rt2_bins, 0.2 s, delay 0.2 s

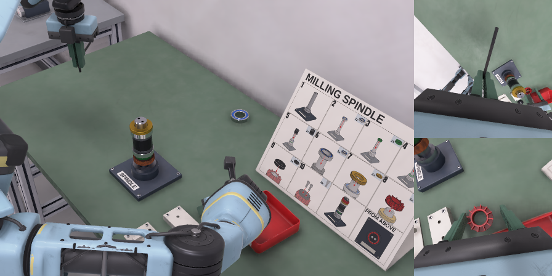R 605 -199 18, 17 63 -76, 97 -26 0, 74. L 496 216 272, 1 0 -100, 66 -75 1, 4. Base. Camera -7 -895 1006, 49 59 -64, 77 -64 1

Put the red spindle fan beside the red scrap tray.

0 126 131 154 128 128 128 84 128 128 128 128 128 128 255 128 128 128
